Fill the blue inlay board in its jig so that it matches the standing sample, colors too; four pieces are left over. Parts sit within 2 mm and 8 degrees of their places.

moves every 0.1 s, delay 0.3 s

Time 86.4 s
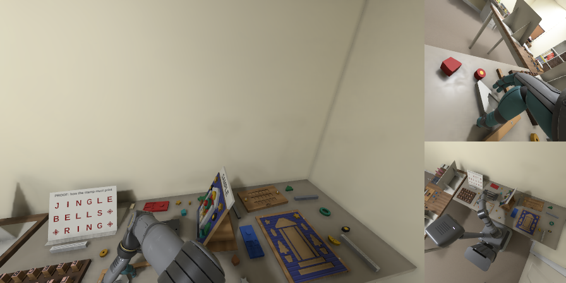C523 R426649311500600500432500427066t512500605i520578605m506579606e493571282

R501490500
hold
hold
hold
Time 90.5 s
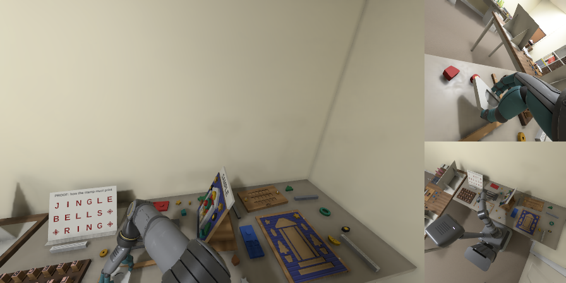C523 R431638313500600501435500424039t513512605i520564605m505564605e499566280

R577465497500496499500t501511498
R566471497500496499500i499495499m500495498
R554476498t501511499
R544481498499497499500t501514498i499494499m499494499
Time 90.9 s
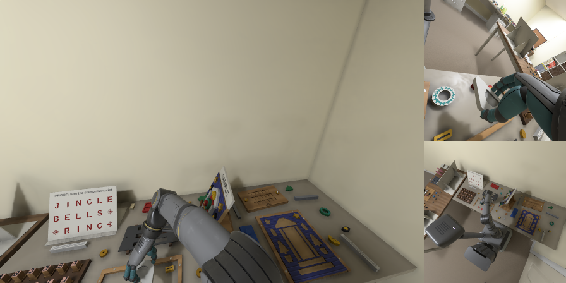C523 R455627312499600500439500421039t513512605i520564605m506564606e518556275

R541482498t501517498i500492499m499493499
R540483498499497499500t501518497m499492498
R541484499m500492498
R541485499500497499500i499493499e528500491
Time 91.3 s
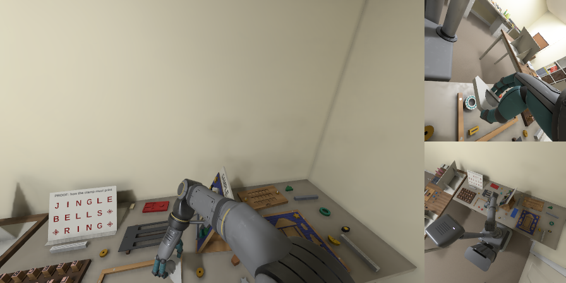C523 R474618311499600500442500419039t513512604i520564605m505564605e531553271

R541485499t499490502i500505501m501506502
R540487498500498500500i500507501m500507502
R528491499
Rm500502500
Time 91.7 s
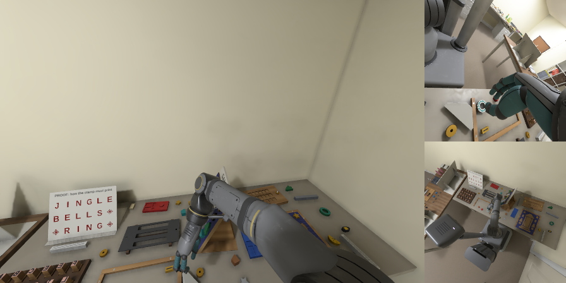C523 R488613310499600500444500417015t514529602i520556604m505557604e541553267

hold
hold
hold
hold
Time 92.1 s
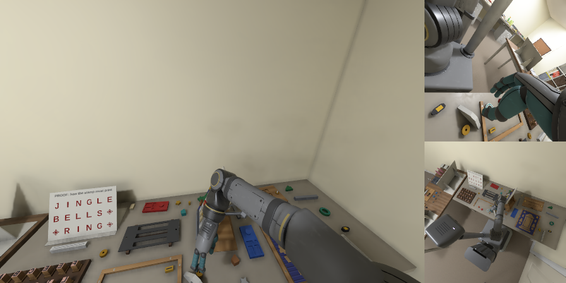C523 R497610310499600500445500417035t513516605i520563605m505563605e546554265

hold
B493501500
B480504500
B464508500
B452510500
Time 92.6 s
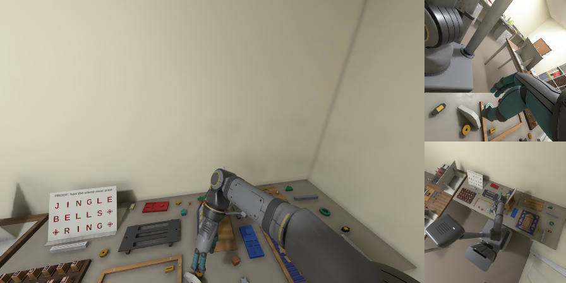C523 R497610310499600500445500417035t513515605i520563605m505563605e545554265

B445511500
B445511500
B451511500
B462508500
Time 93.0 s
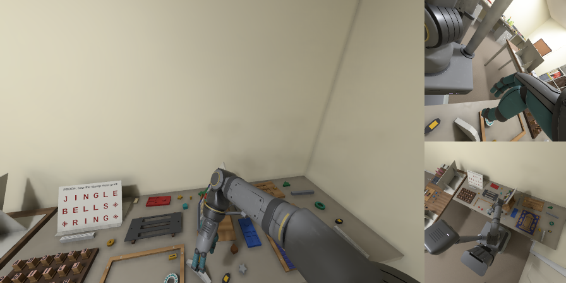C523 R497610310499600500445500417035t513515605i520563605m505563605e545554262

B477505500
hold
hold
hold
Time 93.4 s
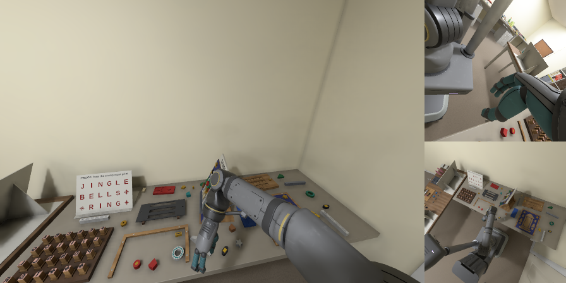C523 R497610310499600500445500417035t513515605i520563605m505563605e546554266

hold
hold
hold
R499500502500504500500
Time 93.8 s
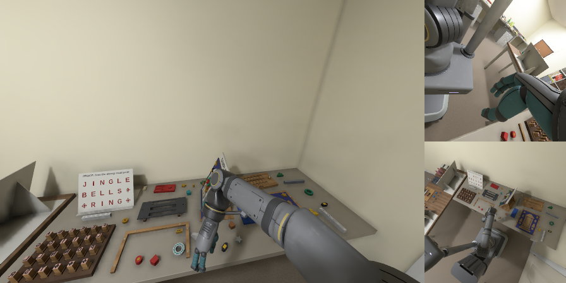C523 R497610310499600500445500417035t513515605i520563605m505563605e545554265

R498501504500509500500t500504500i500497500m500497500
R495502507500517500500t500507500i500495500m500495500
R493502510500525500500i500495500m500495500
R491503512500532500500t500501500i500499500m500499500
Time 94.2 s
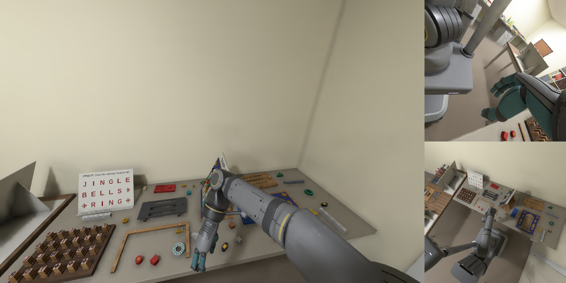C523 R496610310500600500441500419034t513516605i520563605m505563605e546554265

R490503513500537500500t500506498i500497499m500497499
R489504515500539500500t500501500i500498500m500498500
R489504515500540500500t500505499i500497500m500497500
R490504515500540501500t501510497i500495499m500495498
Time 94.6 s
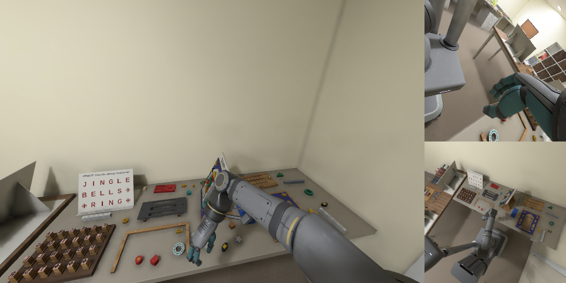C523 R493611314500600500417500444025t513521604i520559605m505559605e549554263

R491503515501540501500t500498500i500499500m500500501
R493503516501540501500t500496501i500501500m500501500
R493503516500541500500m500502501
R494503516500541500500
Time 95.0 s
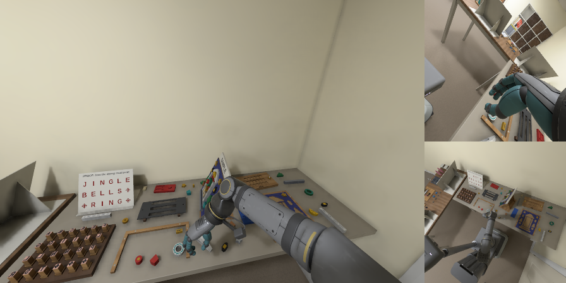C523 R490613318500600500402500483013t513528603i520555605m505555604e551555259

R495503516500540500500
R496503516501540500500
R497503516501540500500
R499503516500540500500
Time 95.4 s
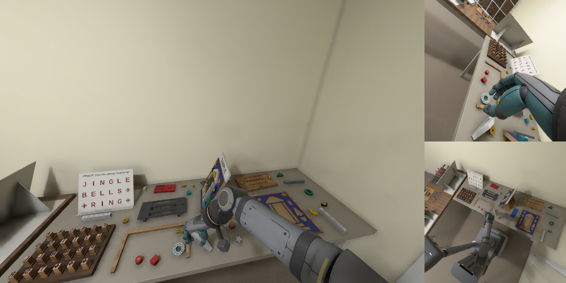C523 R487614324500600500407500537021t513523604i520557605m505556605e551557251

R500503516500540501500
R501504517500541501500
R502504517500541500500
R503503517500541500500
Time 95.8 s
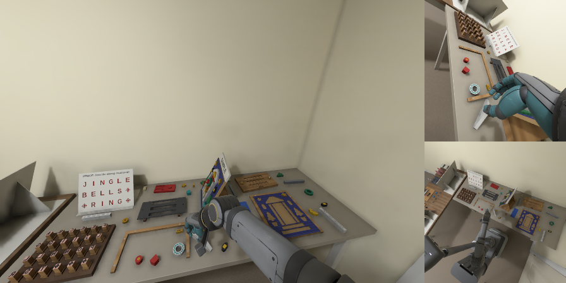C523 R487615330500600500435501576021t513522604i520557605m505556605e545556246

R504503517500540500500
R505502518501541500500
R506505518501541500500
R506517518501541500500
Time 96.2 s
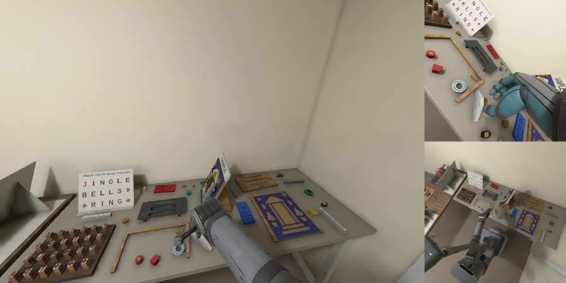C523 R487617336500600499478501598021t513522604i520557605m505556605e535556244

R507532517500540500500
R507540516500537500500
R506540515500533501500
R505534511501525501500
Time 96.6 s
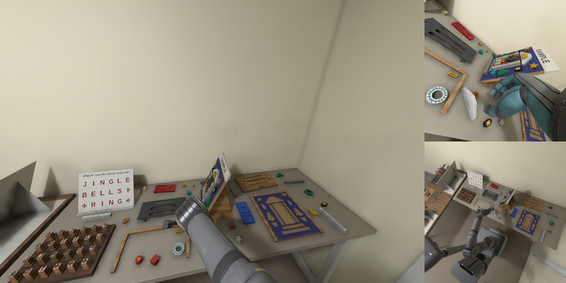C523 R489620341501600500521500598021t513522604i520557605m505556605e527555248

R503527509502518501500
R501517505
hold
hold
